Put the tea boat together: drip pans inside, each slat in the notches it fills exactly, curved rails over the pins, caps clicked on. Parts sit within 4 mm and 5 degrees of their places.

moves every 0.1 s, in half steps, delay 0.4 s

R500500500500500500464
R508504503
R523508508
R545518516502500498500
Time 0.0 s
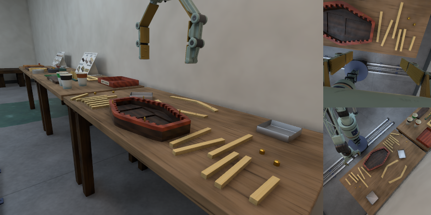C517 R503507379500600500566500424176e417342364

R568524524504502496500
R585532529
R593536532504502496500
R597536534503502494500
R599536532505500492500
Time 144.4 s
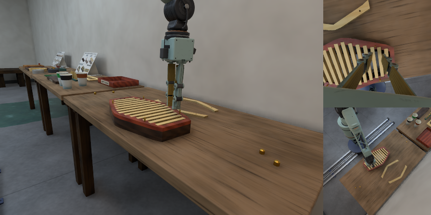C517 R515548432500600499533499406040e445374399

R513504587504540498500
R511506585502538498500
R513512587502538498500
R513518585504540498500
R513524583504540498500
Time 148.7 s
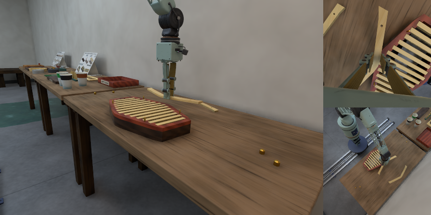C517 R512550475502600501447502415026e440384424

R425500422496504504500
R423500422
R423502424496502504500
R425502424
R432504429498502504500
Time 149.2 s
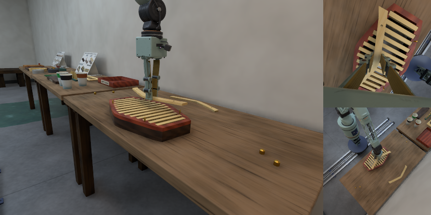C517 R489547452502600501445502417026e431368414

R441506439
R454510456496502504500
R467514469496502504500
R485516483
R495516492
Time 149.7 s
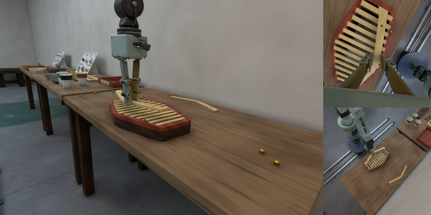C517 R470547432502600502443502418026e424358404

R500510500
hold
hold
hold
hold
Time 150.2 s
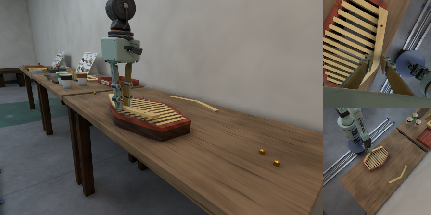C517 R464551426500600500442500418026e425357403

R500506500
R500512500
R500516500
R500516500
R500516500
R500516500
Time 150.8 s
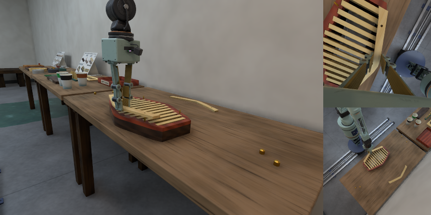C517 R464551426500600500442500418026e425358403

R500512500
R500508500
R500504500
hold
hold
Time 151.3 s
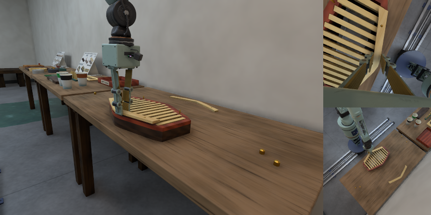C517 R464556426500600500442500418026e428361405

R500500500500500500514
R500500500500500500511
hold
hold
hold
hold
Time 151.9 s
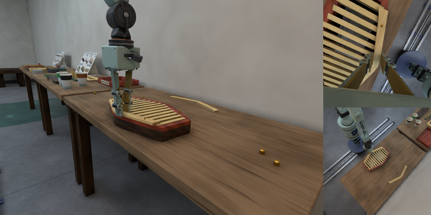C517 R464557426500600500442500418026e429362405

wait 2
R502488500
R506474505500502500500
R530470528500506498500
R556478550502508498500
R574486564502512500500
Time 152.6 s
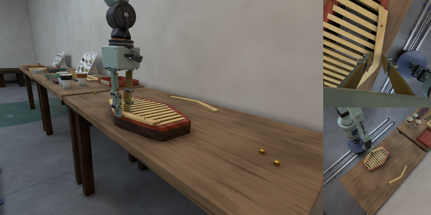C517 R464557426500600500442500418038e429362405

R580490570502514498500
R582494573504514498500
R580498574504512496500
R582498571505512494500
R580500574505514494500
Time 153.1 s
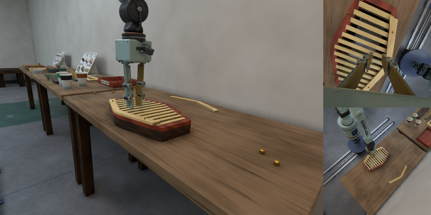C517 R477550437501600501436501423038e428361406

R582500571505514494500
R582500571505512494500
R582500571505512494500
R582502573505514494500
R580504574505514494500
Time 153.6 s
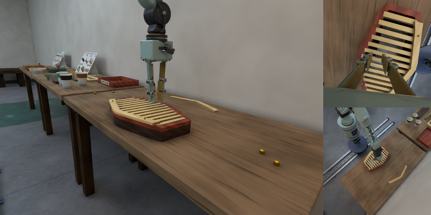C517 R499549457502600502427503432038e434371414

R580502574505514492500
R582502571505512492500
R582506573505512492500
R582508571505514492500
R582508571505514492500
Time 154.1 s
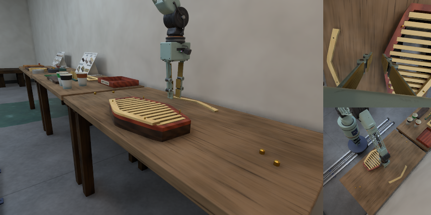C517 R521549476505600503419506442038e442386422

R582512571505514492500
R582516571505512492500
R578518570505512492500
R574520564505512492500
R565526559505510492500
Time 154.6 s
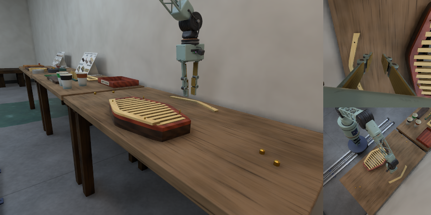C517 R541550493508600504413509452038e451406431

R556532550503508492500
R547536540503506492500
R535544529503504494500
R522542518503504494500
R513532509
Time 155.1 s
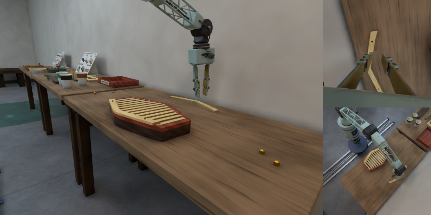C517 R562554512511599504408512463038e459438440

R506516503
R502508502
hold
hold
hold
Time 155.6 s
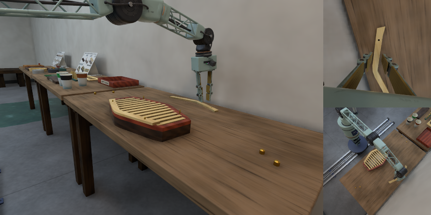C517 R568563517514599505407515466038e462461444

R502508500
R504520500
R504528502
R504526502
R502520502
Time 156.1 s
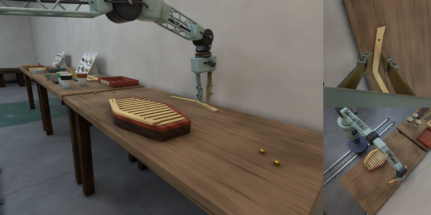C517 R568564517515599505407516466038e462460444

R502512502
hold
R502504500
hold
R500502500500500500462
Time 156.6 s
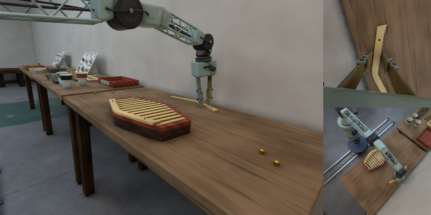C517 R569570518515599505407516466038e463466444

hold
hold
hold
hold
hold
hold
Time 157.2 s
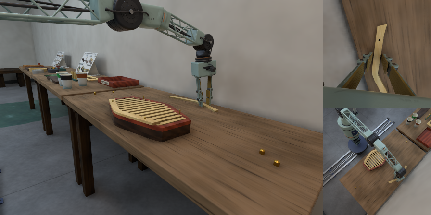C517 R569570518515599505407516466038e463467444

hold
R500488500
R498470498
R491446491
R487430483
R480430472
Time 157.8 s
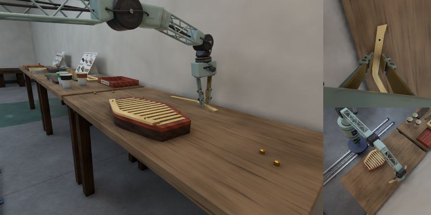C517 R569570518515599505407516466027e463467444

R471444462
R464454455
R455458445
R446464434
R440472427
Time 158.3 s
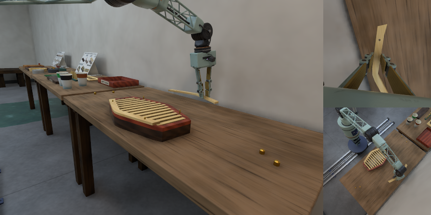C517 R565556513516599506407517466027e460445442

R437480421
R433488417
R433494415
R433496415
R433500415
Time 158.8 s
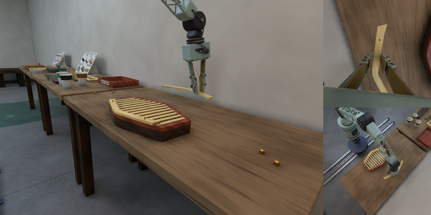C517 R552547496517598507408519466027e453411433

R433500417
R435502417
R437502421
R444504428
R453508440
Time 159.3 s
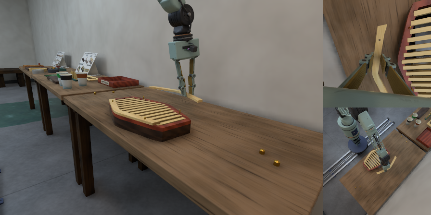C517 R533546473517598507408518466027e445387421

R466512455
R480516472
R493518489
R500514498
R500506502
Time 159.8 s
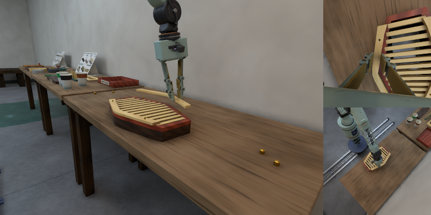C517 R518547454516598506407518466027e439374411

R500502502
hold
hold
R500508500502500500500
R500516500
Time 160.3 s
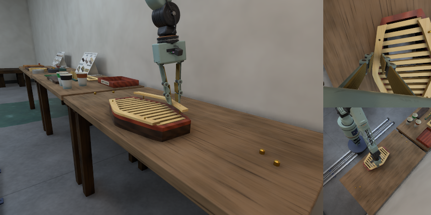C517 R516550452515599505407516466027e440374410

R500522500
R500520500
R500516500
R500514500
hold
hold
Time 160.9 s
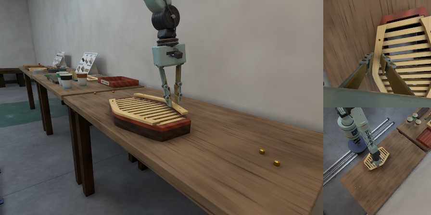C517 R516553452515599506407516466027e441376411

hold
R500500502500500500515
R500500502500500500511
hold
hold
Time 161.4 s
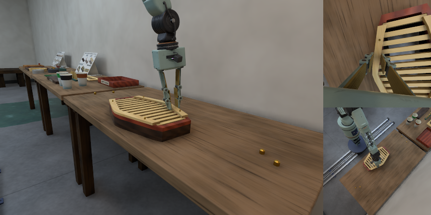C517 R516556452515599506407516466027e442378412

hold
hold
hold
hold
R500488498
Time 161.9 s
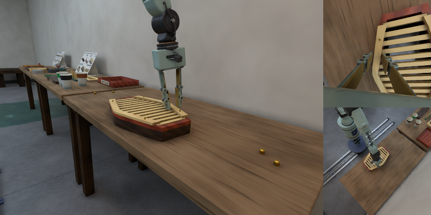C517 R516556452515599506407516466038e442378412

R503472494
R524460476
R548462454498500504490
R567472434498500506500
R574482428498500506500
R576490423498500504500
R578492423498500502500
R578494423498500502500
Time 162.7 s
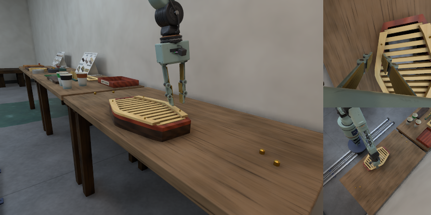C517 R521549447515599505407515466037e442375407

R576498425496500502500
R576502425496500502500
R576502423496500502500
R578504421496502502500
R576506423498502502500
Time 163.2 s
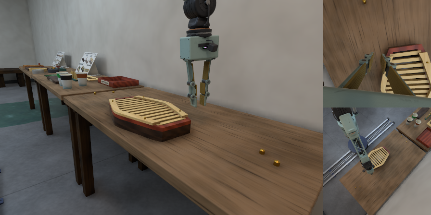C517 R541545426509599505407510466028e453380393

R576510425498500502500
R576516425496500500500
R574524428496500500500
R570530430498500500500
R563540439498500500500
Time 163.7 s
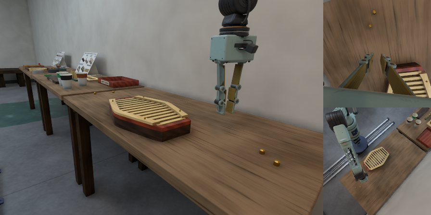C517 R562546406504600503406504466028e466392381

R550548452
R532550471498500498500
R515546485
R506536496
R502520500
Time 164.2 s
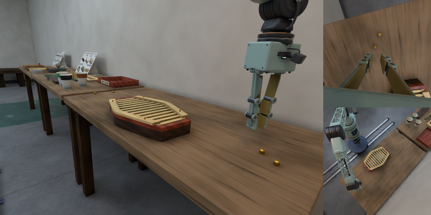C517 R581552386499600501406500466028e479412370

R500508502
R500504502
hold
R500500500
hold
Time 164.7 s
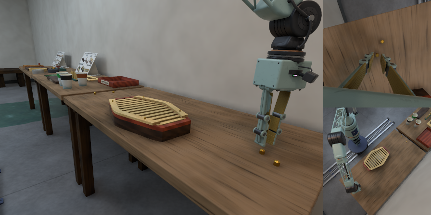C517 R586563382499600501406499466028e483422368

hold
R500514500
R498526500
R498534502
R498530502
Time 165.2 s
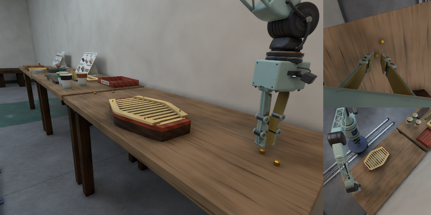C517 R585563382500600501406500466028e483422368

R500522500
R500514500
hold
R500502500
hold
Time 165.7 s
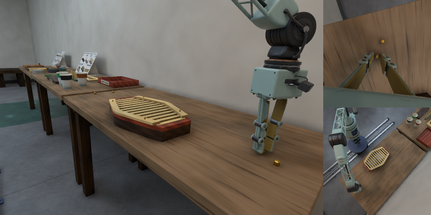C517 R585569382500600500406500466028e484425368

R500500500500500500472
R500500500
hold
hold
hold
hold
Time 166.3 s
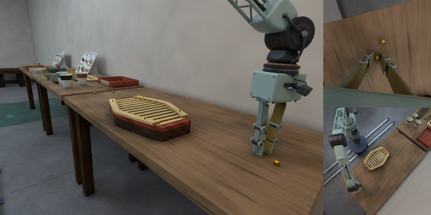C517 R585571382500600500406500466028e485426368

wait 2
R500486500
R498468502
R491442509
R479424518
R459422534
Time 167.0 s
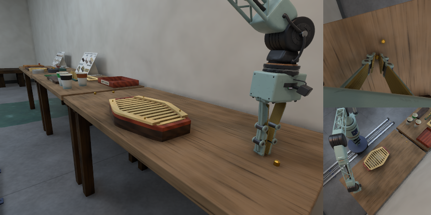C517 R585571382500600500406500466014e485426368

R442432549498500502500
R431450562
R425464566
R421478569
R419486569
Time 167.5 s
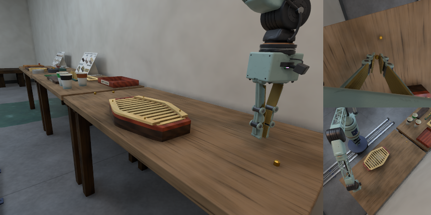C517 R581556386501600501406502466014e478412370

R417492569
R418498571
R417500569
R420500571
R420502571
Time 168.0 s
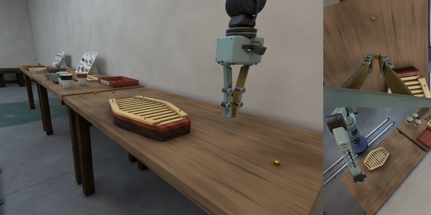C517 R560547404502600500406502466014e466393381

R421504569
R429504562
R438506553
R451510540
R466514529
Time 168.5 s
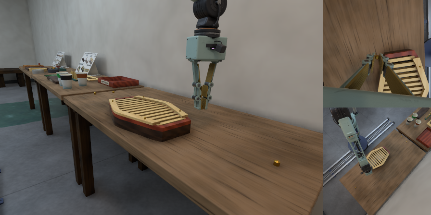C517 R538547423502600500406501466014e455383393

R483516515
R494516504
hold
R500502500
R500500500
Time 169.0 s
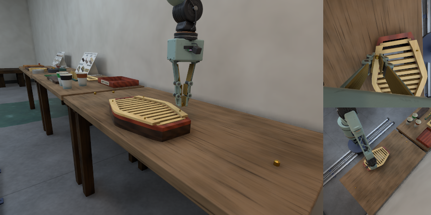C517 R523549436501600499406501466014e448379402

hold
hold
hold
R500506500
R500514500
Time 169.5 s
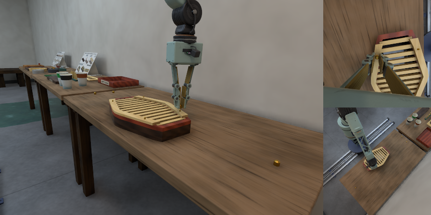C517 R522551436500600500406500466014e449380402

R500520500
R500518500
R500516500
R500512500
hold
R500512500
